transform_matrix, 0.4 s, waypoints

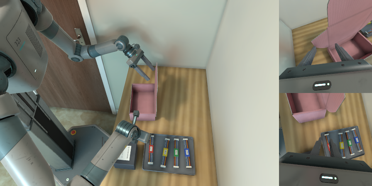R 544 -204 872, 32 30 -90, 83 -55 11, 33. L 625 184 935, 60 -36 -72, -50 -87 2, 84. Base. Camera 513 -639 1794, 3 62 -78, 99 -11 -5
right matrix: 0.459 0.828 0.322 0.544 0.779 -0.550 0.302 -0.204 0.427 0.112 -0.897 0.872; gripper: 0.033
left matrix: 0.630 -0.498 0.597 0.625 -0.349 -0.867 -0.355 0.184 0.694 0.016 -0.720 0.935; gripper: 0.084
base: 0.000 0.000 0.000

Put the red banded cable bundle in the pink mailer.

right matrix: 0.181 0.982 0.051 0.565 0.946 -0.188 0.263 -0.252 0.268 0.000 -0.963 0.843
left matrix: 0.630 -0.498 0.597 0.625 -0.348 -0.867 -0.357 0.184 0.695 0.017 -0.719 0.935
